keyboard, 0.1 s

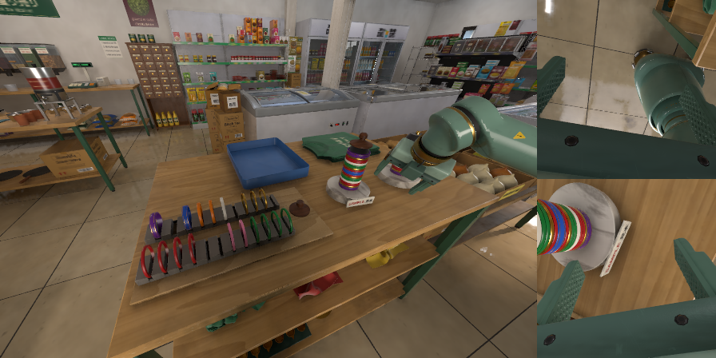R 353 279 411, 7 88 47, 76 26 -60, 87. L -456 190 63, 0 100 -1, 94 0 34, 110. Base. Head -20 34. Camera 419, 0 56 83, 100 0 0

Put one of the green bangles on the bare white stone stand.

R> a20 r2 s10 k2 e2 j3
